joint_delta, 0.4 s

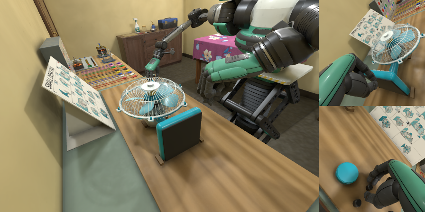R joints 109 103 -124 113 86 -33 -12, 411 -419 847, 3 0 -100, 94 35 3, 21, tips 14 29 124, 24 65 125, 6 65 125, -10 40 66, -21 39 59. L joints 90 66 -79 110 96 -45 -8, 526 148 1036, 15 -19 -97, -63 74 -25, 0, tips 15 -40 124, 17 -52 125, 6 -44 68, -10 -41 60, -21 -40 55. Torso joints 257. Base. Camera 773 372 1246, -36 -74 -57, -87 48 -9

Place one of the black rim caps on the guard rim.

R500507504506498496500487t500506500i500492500m500492500r500500500l501500500 Lt501497499i500504499m500500500r500500500l501501500 B500500500
